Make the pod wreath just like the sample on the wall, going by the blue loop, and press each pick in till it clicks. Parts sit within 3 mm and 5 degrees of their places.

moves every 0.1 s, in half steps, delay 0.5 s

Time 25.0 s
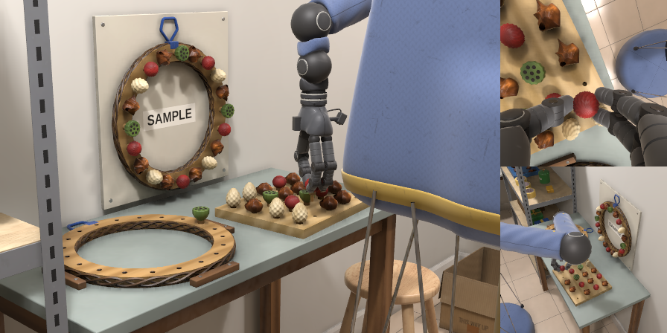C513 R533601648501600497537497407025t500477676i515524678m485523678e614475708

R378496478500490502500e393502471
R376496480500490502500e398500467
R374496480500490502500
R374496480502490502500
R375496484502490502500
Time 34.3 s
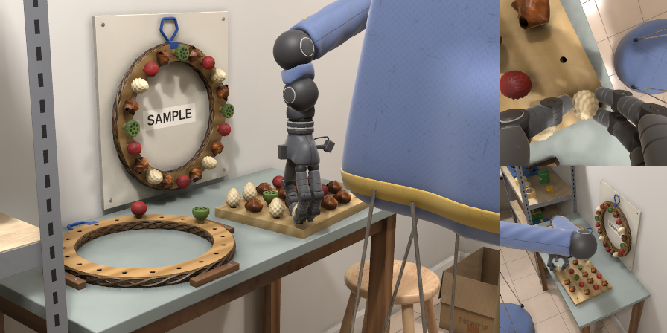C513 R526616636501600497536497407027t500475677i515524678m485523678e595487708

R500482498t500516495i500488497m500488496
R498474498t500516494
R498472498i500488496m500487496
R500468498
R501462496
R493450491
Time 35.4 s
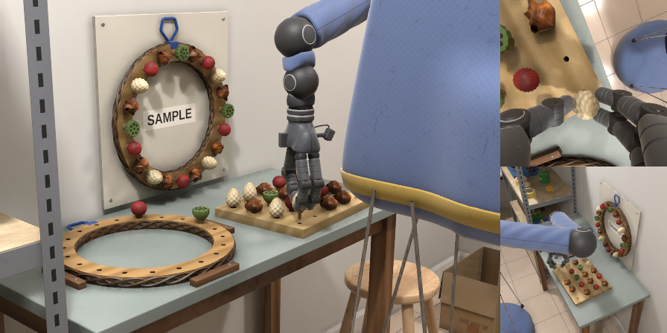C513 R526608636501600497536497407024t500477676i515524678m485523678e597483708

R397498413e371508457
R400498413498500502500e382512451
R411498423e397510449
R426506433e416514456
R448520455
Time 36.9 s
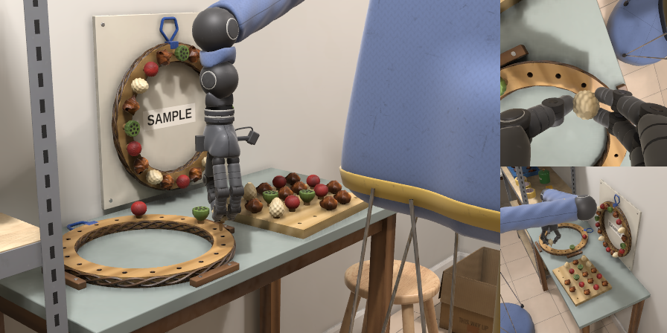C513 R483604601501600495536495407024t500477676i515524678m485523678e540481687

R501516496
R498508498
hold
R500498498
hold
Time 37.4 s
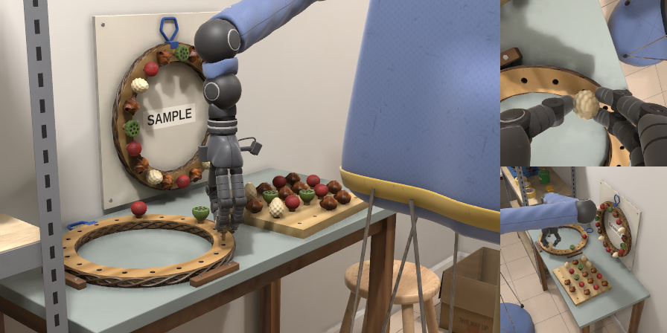C513 R485610601500600495536495407024t500477676i515524678m485523678e541486688

R500500498t500511496i500491497m500490497
R500508498t500504499i500497499m500497499
R500514498t500499500i500501500m500501500
R501512496t500498500i500502500m500502500
R501506496t500497500i500503500m500503500
Rt500497500i500503500m500503500
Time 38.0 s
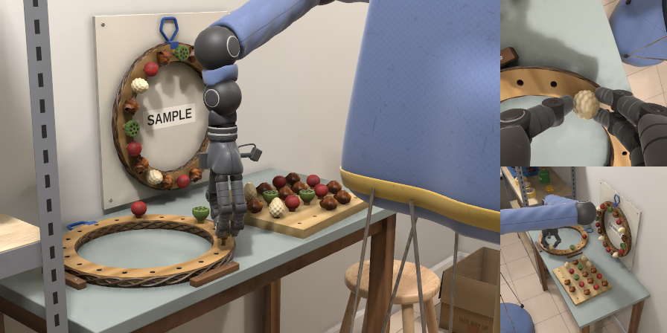C513 R485613601500600495536495407024t500477676i515524678m485523678e541488688

hold
R500494498t500498500i500501500
R500488498
R498470500
R498452502
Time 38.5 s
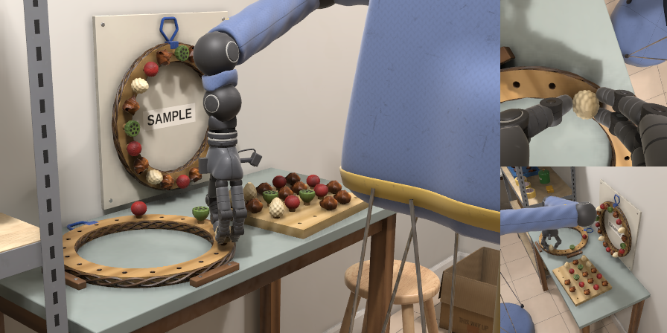C513 R485616601500600495536495407030t500474677i515526678m485526678e541490688

R492454515
R490470527
R490488527
R494500515
R495512505
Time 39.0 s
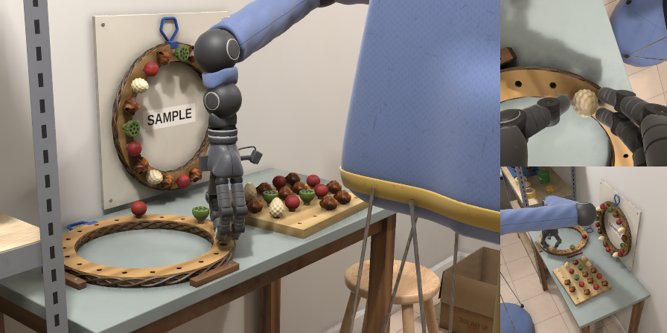C513 R485613601500600495536495407035t500471677i515528678m485528678e541489688

R498518498
R501512496
hold
Rm500502501
Ri500502501
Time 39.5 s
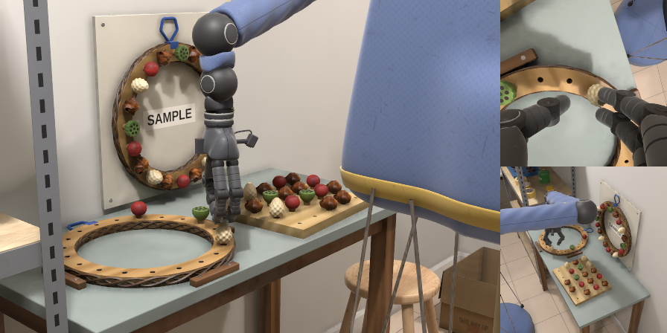C513 R482607607500600495536495407035t500471677i515528678m485528678e544484690

R502504498t500499500m500503501
R507484505i500503501m500503501
R516464517m500503501
R534460538502502500500i500501500
R551474559i500499500m500500499
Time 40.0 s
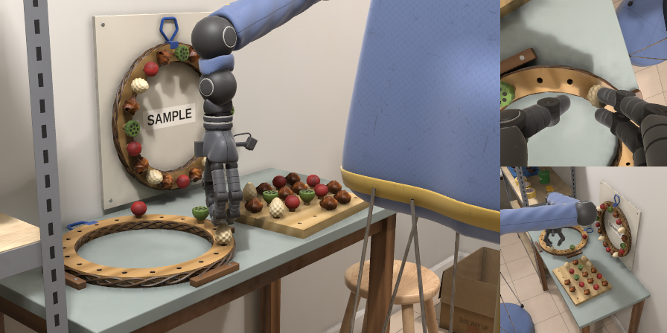C513 R482608607501600494536495407034t500471677i515527677m485527678e545486690

R565490575502504498500i500499500m500499500e596486546
R571496586502504498500m500499500e606490543
R573498589502504498500e617494543
R571498586502504498500e616496537
R563498575e605498529
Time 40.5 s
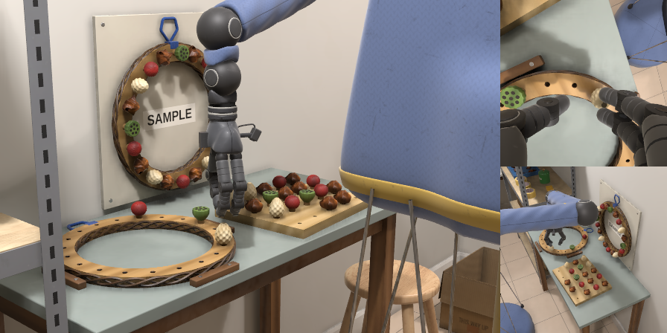C513 R486603611500600495535495407037t500470677i515530678m485530678e550482693

R553500563502502498500e590496522
R541508547e567502515
R529510533
R514506516
hold
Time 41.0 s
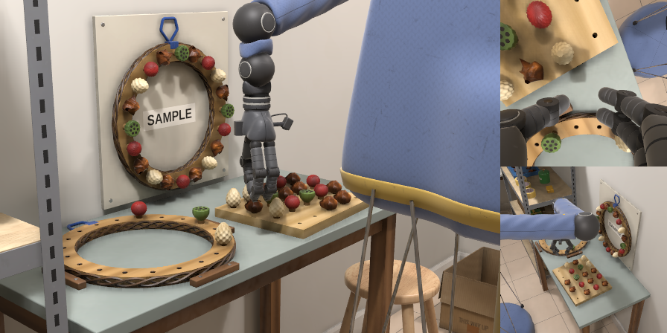C513 R504602634501600496532496405037t500470677i515529678m485529678e578479704

hold
R501498496
hold
hold
hold
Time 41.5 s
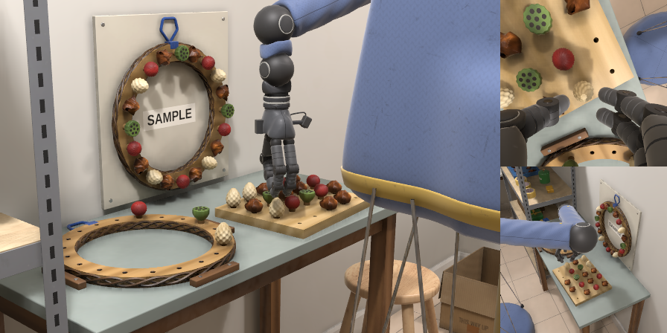C513 R514604646501600497532496405037t500470677i515529678m485529678e594479707

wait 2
R500516498
R501534496
R501546496500502500500
R498544498
R500536498
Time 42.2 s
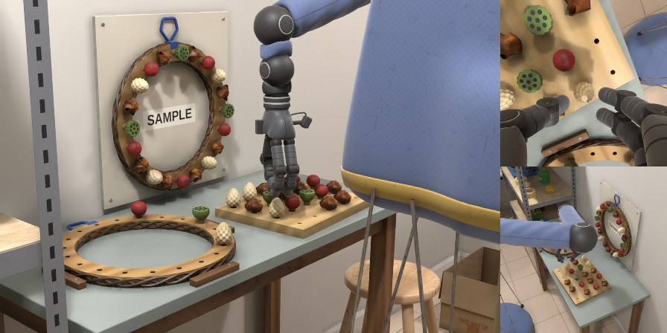C513 R514604646501600497531497405037t500470677i515529678m485529678e594479707

R500522498
R501508496
hold
hold
hold
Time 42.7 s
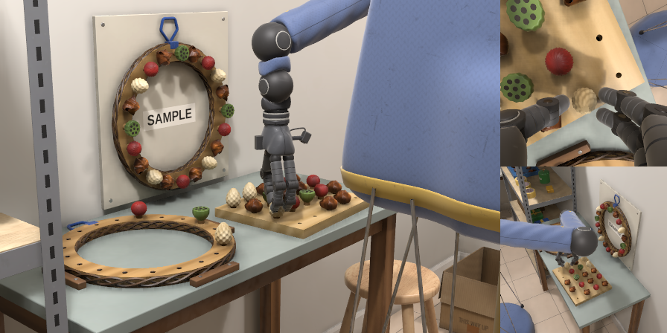C513 R514614646502600497531496405037t500470677i515529678m485529678e592486707

R500498498t500504500i500496500m500495500
Rt500505500i500495500
Rt500505500i500495500m500495500
Rt500505500i500495500m500495500
Rt500501500i500499500m500499500
Rt500504499i500497499m500497499
Rt500507497i500495498m500495498
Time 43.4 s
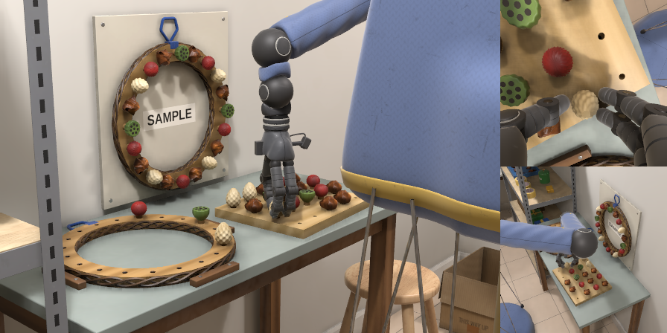C513 R514616646501600497531497405035t500471677i515528678m485528678e592488707

Rt500509497i500494498m500494498
hold
Ri500493498m500494498
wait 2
R500488498t500512496i500490497m500491497
R500480498t500516494i500488496m500488496
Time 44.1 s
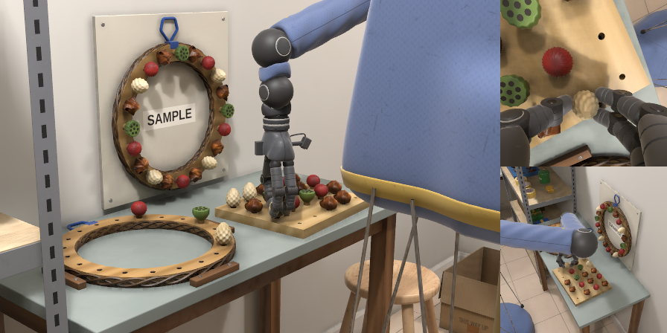C513 R514616646501600497531497405026t500475677i515524678m485523678e592488707

R501476496
R501474496i500488496m500488496
R500468498
R496462497
R488450498
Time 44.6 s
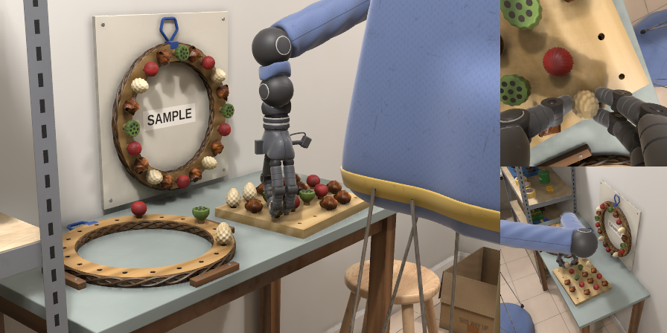C513 R514615646501600497531497405025t500476676i515523678m485523678e592488707

R476444496e488468496
R444452497e461468492
R410468496e422458481
R383484497e395454471
R371492498e392470466
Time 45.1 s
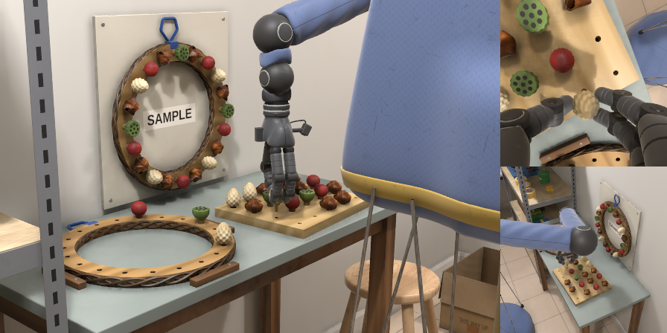C513 R513607646501600497531497405025t500476676i515523678m485523678e593484707

R369496497e398496465
R371496498e404504464
R373498498500500502500e407506461
R375498496
R387500496
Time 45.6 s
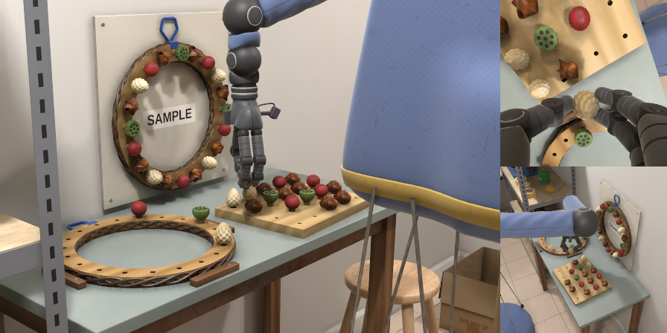C513 R492599646502600497531496405025t500476676i515523678m485523678e578473703

R405506497
R438520498
R468530499
R490522500
R498508500
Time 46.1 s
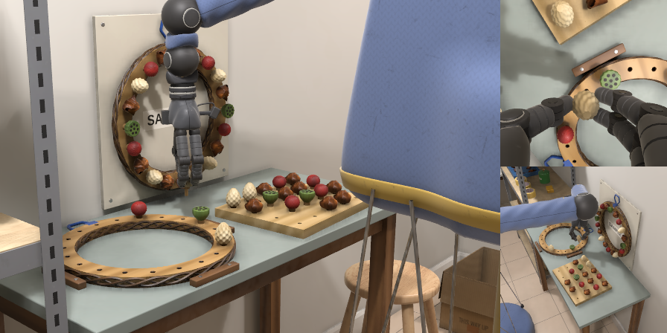C513 R459599646502600496531495405025t500476676i515523678m485523678e551472693

hold
hold
R505512497
R507526497
R504532499
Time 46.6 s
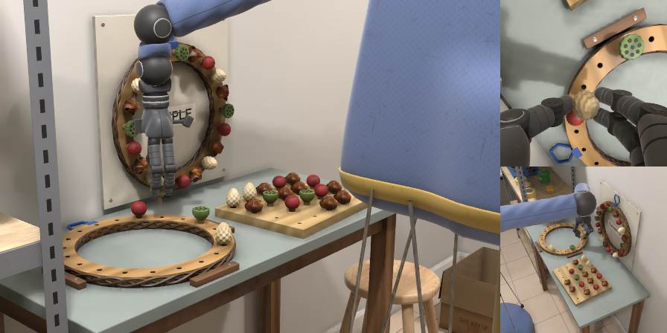C513 R446604646502600496531496405025t500476676i515523678m485523678e539477686

R500528498
R500522498
R501516496
hold
R500500498
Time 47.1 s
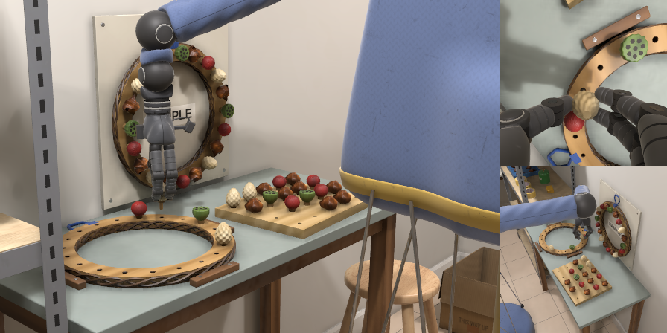C513 R447608646501600496531496405025t500476676i515523678m485523678e539479686

hold
hold
R500508498t500508498i500493498m500494498
R500516498t500499500i500499500m500499500
R500514498t500499500i500502500m500502500
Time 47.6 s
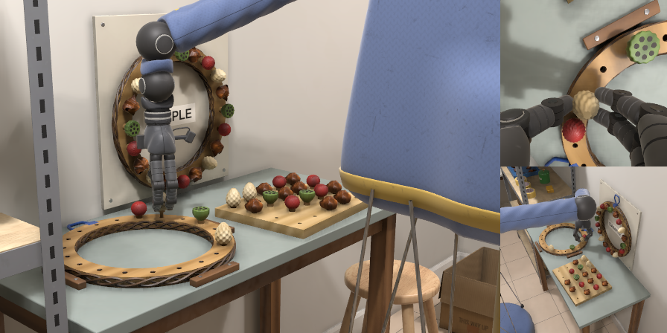C513 R447613646501600496531496405025t500476676i515523678m485523678e538483686

Rt500498500i500503500m500503500
R501498496t500498500i500504500m500504500
hold
R501496496
R500488498t500499500
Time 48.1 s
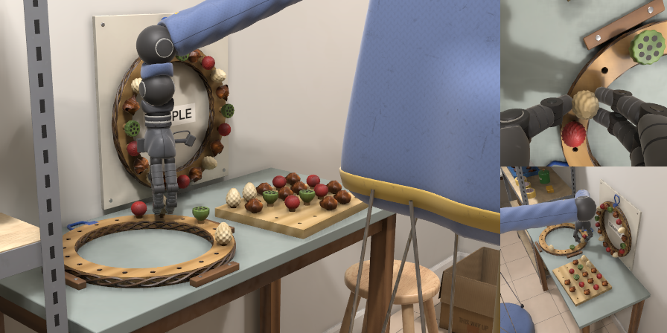C513 R447616646501600496531496405027t500474677i515524678m485523678e538484686

R501460496t500499500
R504434490t500499500
R508440473
R515466458
R512488461
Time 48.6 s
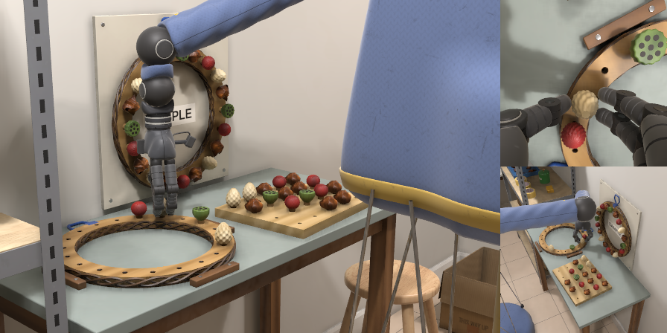C513 R447616646501600496531496405034t500472677i515528678m485527678e538485686

R506500477
R502512488
R501518494
R501512496
hold
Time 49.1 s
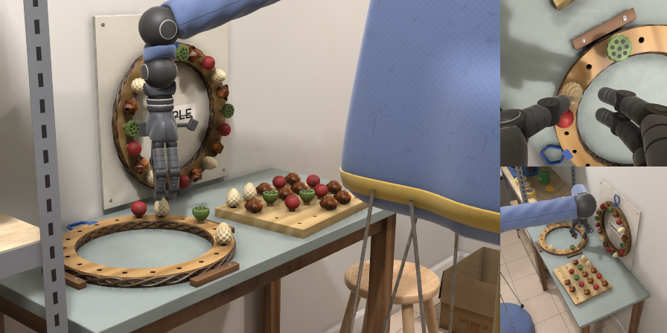C513 R449605640501600497531496405035t500471677i515528678m485528678e540479687

Rt500498501
hold
R505504497t500497501m500501500
R520488501
R541470507
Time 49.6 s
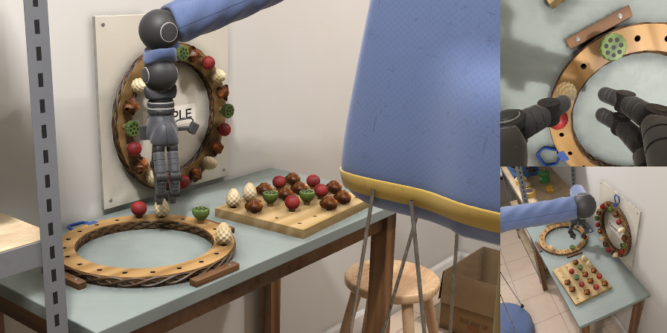C513 R450606639501600497531497405034t500472676i515528678m485528678e539480686

R572470518t500499500
R597482524498502500500t500501500
R619496529e601496551
R628498533500502500500e612494548
R632498533500504498500e622498548
R634498534500504498500e627500543
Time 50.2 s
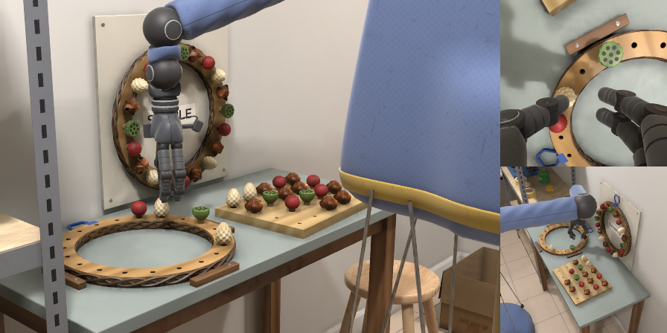C513 R454604639501600497531497405037t500469677i515528678m485528678e543478689

R632496533
R630498533500502498500
R619500529500504498500
R601502524e605506513
R576506518e578504506
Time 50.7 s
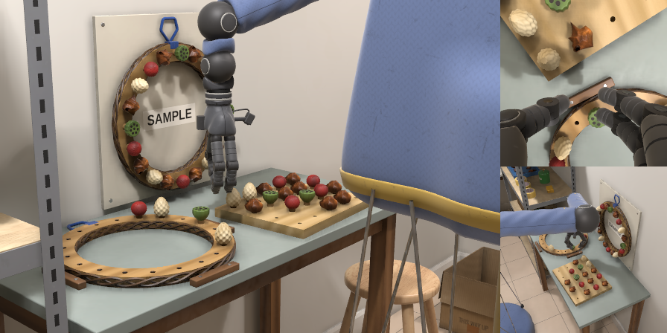C513 R484602648500600497529497404036t500470677i515528678m485528678e570476701

R553510512e554508503
R526506504
R508502499
hold
hold
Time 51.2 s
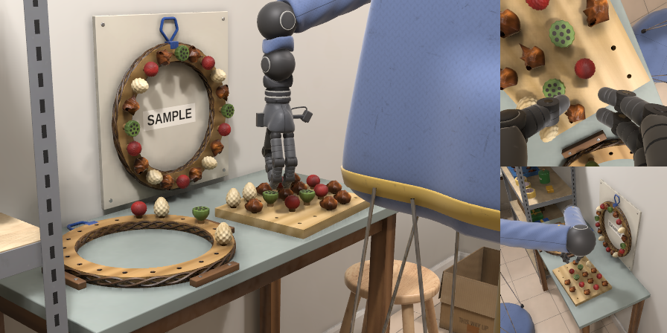C513 R516603656500600497526497404036t500470677i515528678m485528678e603477708

R500514498
R500532500
R500544498
R500544498
R500534498
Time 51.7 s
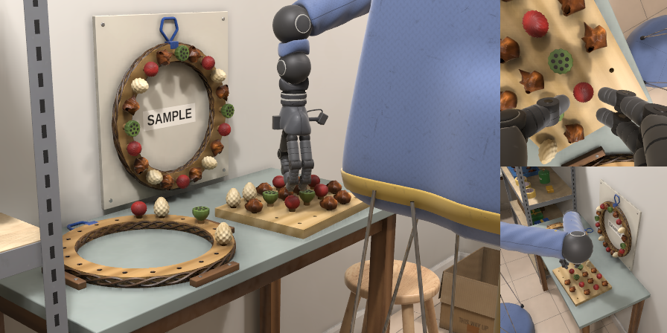C513 R524604658501600497526497404036t500470677i515528678m485528678e610477709

R501522496
R501508496
hold
hold
Rt500505500i500495500m500496500
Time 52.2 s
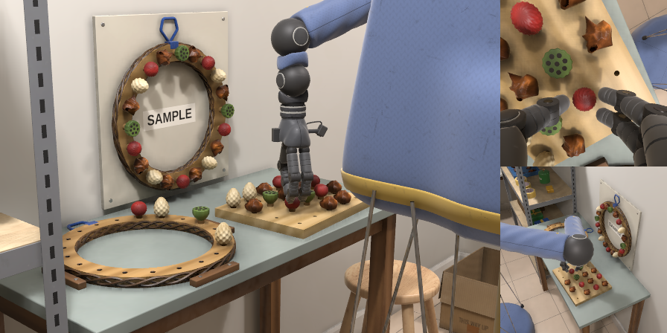C513 R524613659501600497526497404036t500470677i515528678m485528678e609483709

Rt500506500i500494500m500495500
R498498498t500506500m500495500
Rt500501500i500494500m500495500
Rt500503499i500498499m500498499
Rt500506497i500496498m500497498
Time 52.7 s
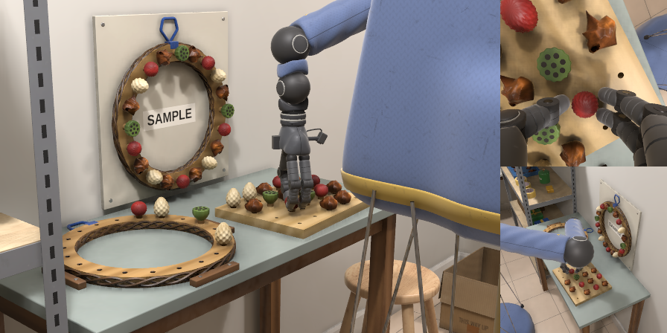C513 R524616658501600497526497404036t500470677i515528678m485528678e608485709

Rt500510497i500495498m500495498
Rt500509497i500494498
hold
Rt500507498i500493498
Rm500494498
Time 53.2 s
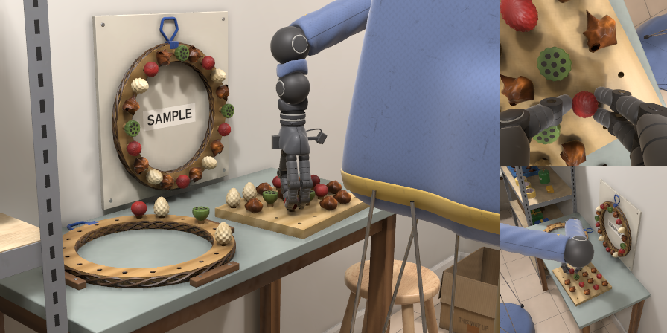C513 R523616658501600497526497404027t500474677i515523679m485524678e608485709

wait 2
R500488498t500512496i500490497m500491498
R500480498t500515495i500488496m500489497
R501474496
R501472496t500515494i500487496m500488496
R498468498
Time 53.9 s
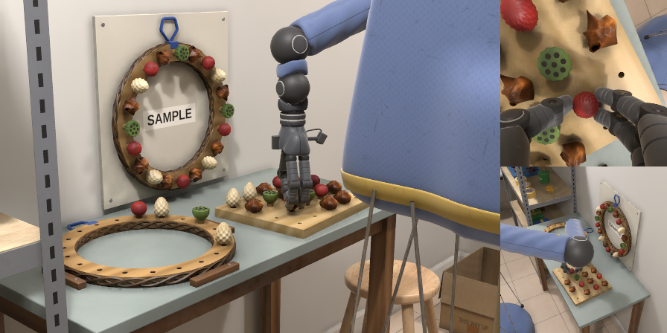C513 R523616658501600497526497404026t500476676i515524678m485524678e608485709

R498462498
R496450489
R487442478e492466499
R470450449e458472497
R452468421e420484493
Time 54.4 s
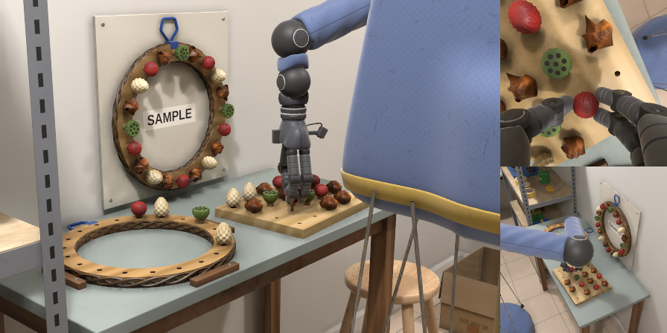C513 R524612658501600497526497404025t500476676i515523678m485524678e609483709

R439486399e392496489
R433494390500500500500e378502480
R430496383e371508473
R432498384498500502500e372510463
R432498384e375510458
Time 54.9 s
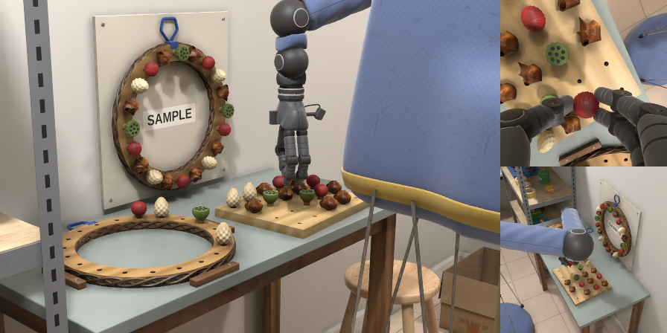C513 R521600654500600497526497404025t500477676i515523678m485524678e606476708

R432498384e376508452
R432498384
R431498386500500502500
R433498388
R435498390e397504433
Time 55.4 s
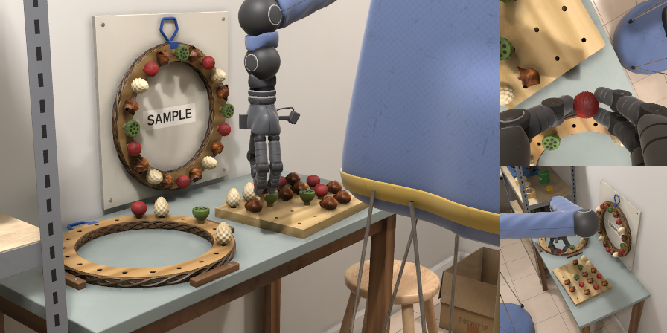C513 R503598626500600497526497404025t500477676i515523678m485524678e572476702

R441500401497500504500e407470424
R450506417e425470435
R468520444
R483530469
R494524489
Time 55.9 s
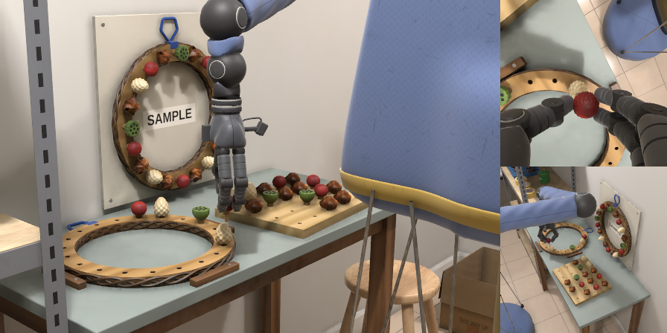C513 R485598596500600497526497403025t500477676i515523678m485524678e538478685

R499508496
hold
hold
R506514499
R510528500
